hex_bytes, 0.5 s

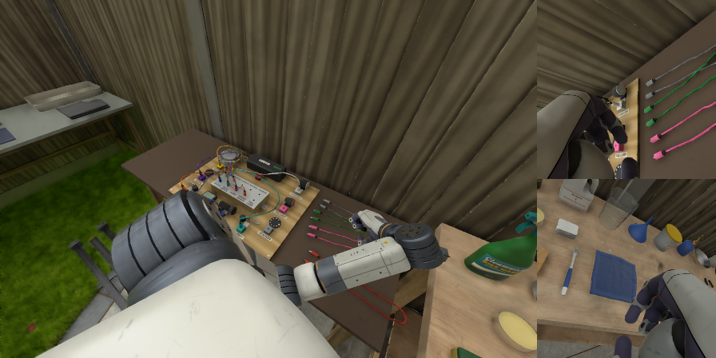R 537 357 -304, 0 100 0, 85 1 52, 6, tips 18 32 106, 18 62 108, 7 44 74, -10 40 66, -22 39 59. L 274 569 348, -34 93 17, -17 11 -98, 7, tips 18 -31 106, 18 -63 108, 6 -44 74, -10 -40 66, -21 -39 60. Base. Head 58 43. Camera 1558, 0 69 73, 100 0 0

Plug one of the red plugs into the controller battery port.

800800800800800800EE0800800800800800800800800800800800800800800800800800800800800800EBF800800800800800800800800800800800800800800800527ED05AD800800
